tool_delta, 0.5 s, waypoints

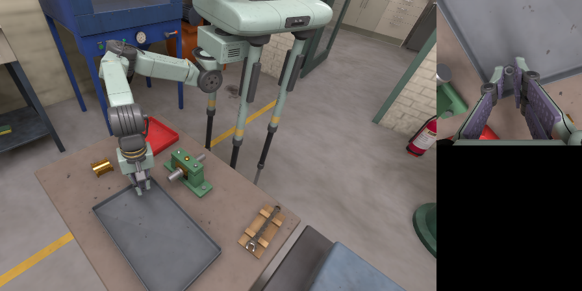R -179 575 415, 0 100 0, -92 0 -40, 12. Base. Camera 620, 6 69 73, 100 -8 0

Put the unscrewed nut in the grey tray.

R500500522500501500510 B500500500
